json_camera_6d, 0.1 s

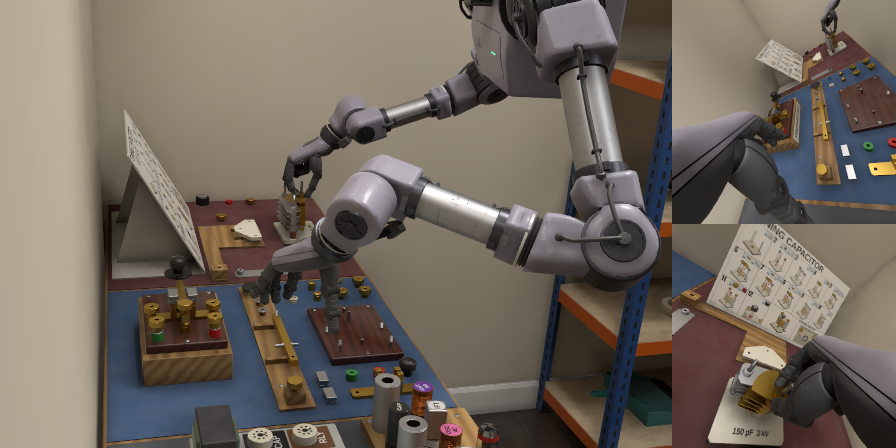R -82 -76 1976, -9 94 33, -99 -11 3, 12, tips 15 32 124, 22 60 125, 5 59 125, -12 43 56, -28 40 51. L -42 124 1208, -8 92 38, 66 33 -67, 96, tips 15 12 123, 26 -105 124, 5 -106 125, -16 -106 122, -40 -102 103. Base. Camera 721, 5 -94 -34
{"right": {"position": [-0.082, -0.076, 1.976], "rotation": [-0.066, 0.325, -0.943, -0.994, -0.107, 0.033], "gripper": 0.012, "thumb": [0.015, 0.032, 0.124], "index": [0.022, 0.060, 0.125], "middle": [0.005, 0.059, 0.125], "ring": [-0.012, 0.043, 0.056], "little": [-0.028, 0.040, 0.051]}, "left": {"position": [-0.042, 0.124, 1.208], "rotation": [0.745, -0.194, 0.638, 0.662, 0.335, -0.671], "gripper": 0.096, "thumb": [0.015, 0.012, 0.123], "index": [0.026, -0.105, 0.124], "middle": [0.005, -0.106, 0.125], "ring": [-0.016, -0.106, 0.122], "little": [-0.040, -0.102, 0.103]}, "base": [0.000, 0.000, 0.000]}

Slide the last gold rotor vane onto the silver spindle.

{"right": {"position": [-0.082, -0.076, 1.976], "rotation": [-0.066, 0.326, -0.943, -0.994, -0.108, 0.033], "gripper": 0.001, "thumb": [0.016, 0.045, 0.120], "index": [0.021, 0.052, 0.122], "middle": [0.005, 0.053, 0.123], "ring": [-0.012, 0.043, 0.056], "little": [-0.028, 0.040, 0.051]}, "left": {"position": [-0.042, 0.124, 1.208], "rotation": [0.745, -0.195, 0.638, 0.662, 0.335, -0.671], "gripper": 0.096, "thumb": [0.015, 0.012, 0.123], "index": [0.026, -0.105, 0.124], "middle": [0.005, -0.106, 0.125], "ring": [-0.016, -0.106, 0.122], "little": [-0.040, -0.102, 0.103]}, "base": [0.000, 0.000, 0.000]}
